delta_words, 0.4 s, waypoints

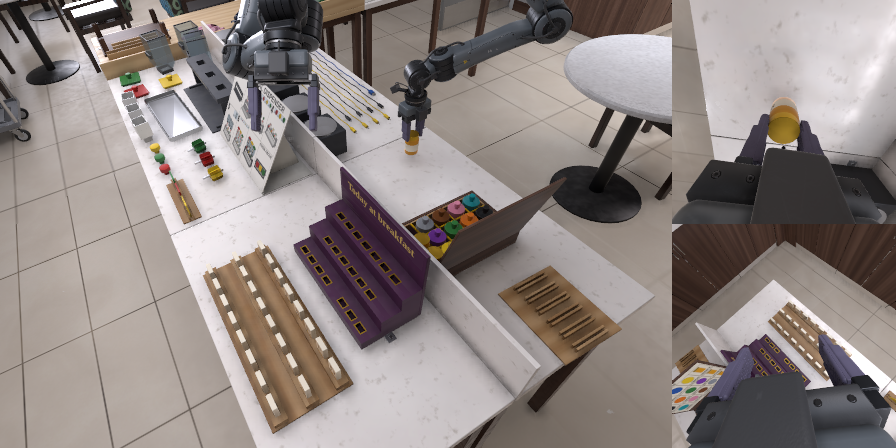R -120 415 633, -5 76 -65, -100 0 8, 94. L 203 813 1143, 0 100 0, -88 0 -48, 42. Base. Camera 922, -5 73 68, 100 6 0

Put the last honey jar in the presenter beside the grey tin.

R right 0 L left 13 up 43 near 82 close 10
